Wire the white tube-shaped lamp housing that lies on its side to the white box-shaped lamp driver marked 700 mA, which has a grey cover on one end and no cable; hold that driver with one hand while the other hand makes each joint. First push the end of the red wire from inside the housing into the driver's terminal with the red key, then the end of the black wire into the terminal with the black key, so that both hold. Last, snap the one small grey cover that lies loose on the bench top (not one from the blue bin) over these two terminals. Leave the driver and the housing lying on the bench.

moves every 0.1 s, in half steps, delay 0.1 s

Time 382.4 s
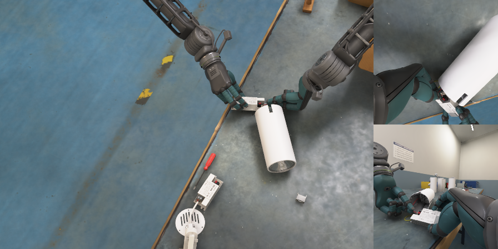C561 R520834453559570460495454412034t516522624i524572625m507571625r490543556e436772551 L542833450408538512463407505000t516459625i518449626m507456567r490459559e631743500

hold
L498500501t500492498i500507498
Lr500500501
Lm500500501
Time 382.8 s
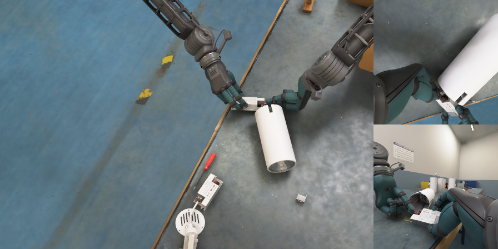C561 R520834453559570460494454412034t516522624i524572625m507571625r490543556e436772551 L542833450408538512463407505000t515460625i517450625m507456567r490459559e631743500

hold
Lr500500501
hold
hold
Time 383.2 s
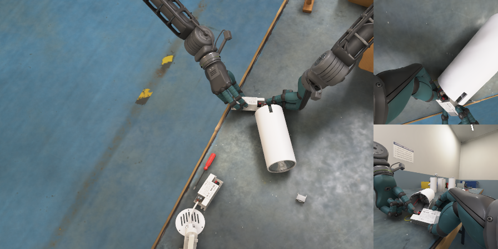C561 R520834453559570460494454412034t516522624i524572625m507571625r490543556e436772551 L542833450408538512463407505000t515460625i517450625m507456567r490459560e631743500

L498500501497500492500
L496498501494500483500
L496498499490500478500
L496498499490498478500
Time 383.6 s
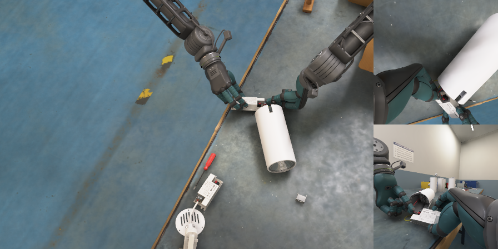C561 R520834453559570460494454412034t516522624i524572625m507571625r490543556e436772551 L542833450412546511455411508000t515459625i517450625m507456568r490459560e631742499

L496500501492498477500
L496498501493498479500
L496500501495500485500i501507497
Lt500491497i501508497r500500499
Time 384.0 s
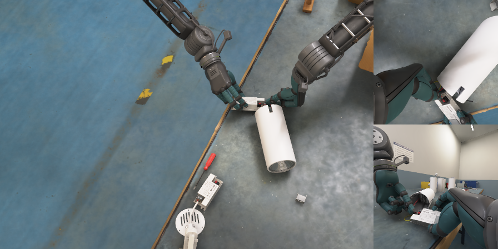C561 R520834453559570460494454412034t516522624i524572625m507571625r490543556e436772551 L542833450418557508444418511000t515459625i517450625m507456568r490459560e630742498

Lm500500499
Lt500490497
hold
hold
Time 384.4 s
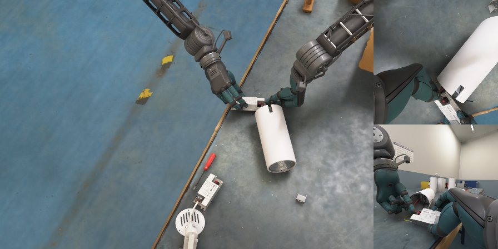C561 R520834453559570460494454412034t516522624i524572625m507571625r490543556e436772551 L541834450419558508443419512000t515460625i517451625m507456567r490459559e630742498

hold
L497504499
L499506496
Lt501490497
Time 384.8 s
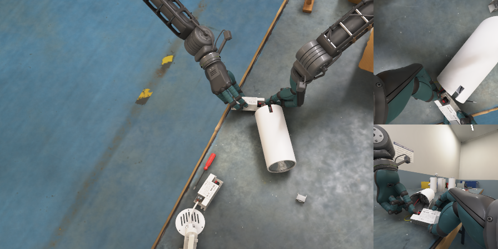C561 R520834453559570460494454412034t516522624i524572625m507571625r490543556e436772551 L541834450419558508443419512000t514459625i517452625m507456567r490459559e629743497

Li501506498
Rt501530491m499485494
hold
hold
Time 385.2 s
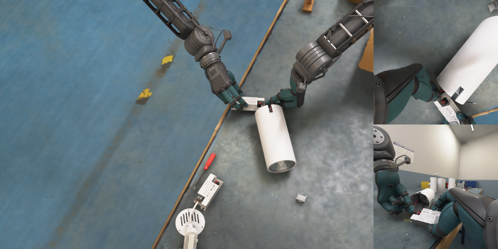C561 R520834453559570460494454412034t516522624i524572625m507571625r490543556e436772551 L541834450419558508443419512000t514459625i517452625m507456567r490459559e629743497

L499502504
L498502507
hold
L499502503
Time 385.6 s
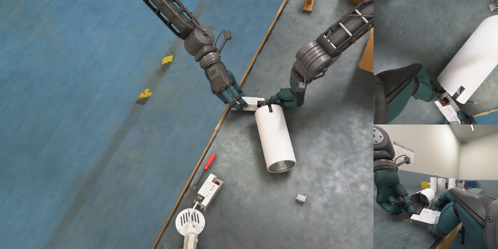C561 R520834453559570460495454412034t516522624i524572625m507571625r490543556e436772551 L541834450419558508443419512000t514459625i517451625m507456567r490459559e629743498

hold
hold
hold
L492500501t502492498i501506498
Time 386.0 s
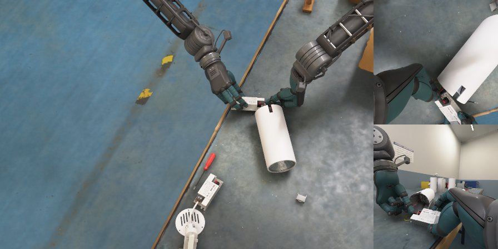C561 R520834453559570460495454412034t516522624i524572625m507571625r490543556e436772551 L541835450419558508443419512000t514459625i517451625m507456567r490459559e629743498

L487500500m500500501
L487500500r500500501
Rt502531490 Li501506498
hold
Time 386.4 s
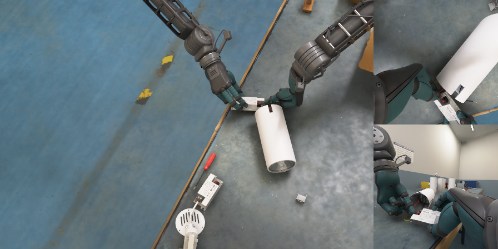C561 R520834453559570460494454412034t516522624i524572625m507571625r490543556e436772551 L541834450419559507442419512000t514458625i517450625m507456567r490459560e629743497

Lt502492498
Li501507498
Lt502491497i501508497r500500499
Lm500500499
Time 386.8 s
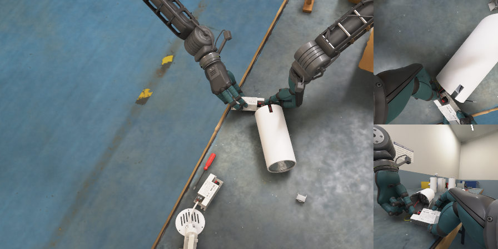C561 R519834453559570460494454412034t516522624i524572625m507571625r490543556e436772551 L541834450419559507442419512000t513458625i517449625m507456568r490459560e629743497

hold
hold
hold
hold
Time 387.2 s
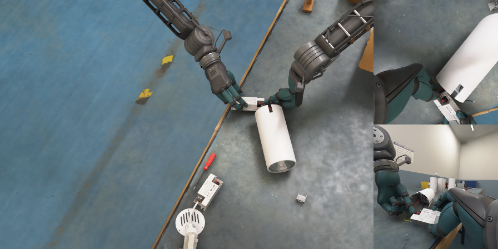C561 R519834453559570460495454412034t516522624i524572625m507571625r490543556e436772551 L540834450419559507442419512000t513457625i517449626m507456567r490459559e629743497

L494498500500514494500e490498489
L491496497498524488500
L484496497499522490500
L482500502
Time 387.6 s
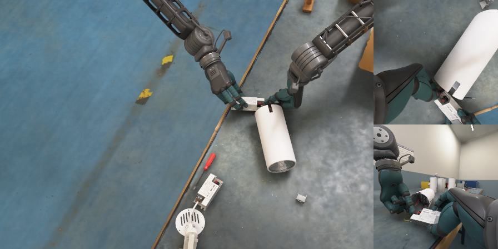C561 R519834453559570460495454412034t516522624i524572625m507571625r490543556e436771551 L540834450424563515440422519000t513457625i517449626m507456567r490459559e627743496

L484500503
Rt502532489i497482495m499484494 L491502503500500500500
L499504504t504496499
L508504506
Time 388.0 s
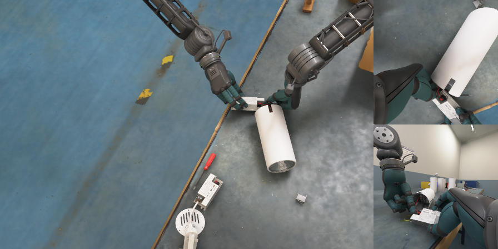C561 R520834453559570460495454412034t516522624i523572625m507571625r490543556e436771551 L539834450425564516439423520000t511454623i517448626m507456567r490459559e626744495

L508502504
L505502503
hold
hold
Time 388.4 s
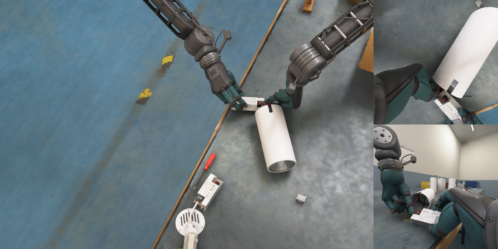C561 R520834453559570460495453412034t516523624i523572625m507571625r490543556e436771551 L540834450424563517440423520000t510456624i517449625m507456567r490459559e627743495

hold
hold
hold
hold
hold
